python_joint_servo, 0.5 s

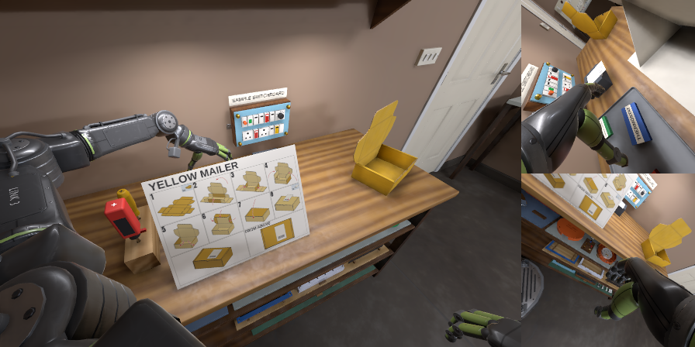R joints 51 88 -62 137 82 -45 -1, 330 -236 132, 1 1 -100, 64 77 2, 63, tips 15 8 125, 21 86 125, 4 86 125, -13 86 121, -27 88 109. L joints 99 81 -109 80 117 -49 -54, 491 498 136, 10 11 -99, -77 64 -1, 96, tips 15 25 116, 21 -118 117, 4 -118 118, -13 -119 115, -28 -115 94. Torso joints 453. Base. Head 31 40. Camera 94 45 592, 65 40 -64, 52 -85 0
right.servo_j([0.894, 1.544, -1.084, 2.399, 1.428, -0.792, -0.018])
right.gripper.move(0.063)
right.move_thumb(0.015, 0.008, 0.125)
right.move_index(0.021, 0.086, 0.125)
right.move_middle(0.004, 0.086, 0.125)
right.move_ring(-0.013, 0.086, 0.121)
right.move_little(-0.027, 0.088, 0.109)
left.servo_j([1.735, 1.408, -1.898, 1.402, 2.036, -0.852, -0.938])
left.gripper.move(0.096)
left.move_thumb(0.015, 0.025, 0.116)
left.move_index(0.021, -0.118, 0.117)
left.move_middle(0.004, -0.118, 0.118)
left.move_ring(-0.013, -0.119, 0.115)
left.move_little(-0.028, -0.115, 0.094)
torso.move(0.453)
base.move(0.000, 0.000, 0.000)
head.move(0.547, 0.699)

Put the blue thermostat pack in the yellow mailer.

right.servo_j([0.893, 1.544, -1.085, 2.400, 1.427, -0.791, -0.018])
left.servo_j([1.679, 1.340, -1.946, 1.295, 2.217, -0.851, -1.236])
left.move_ring(-0.013, -0.120, 0.114)
left.move_little(-0.029, -0.115, 0.094)
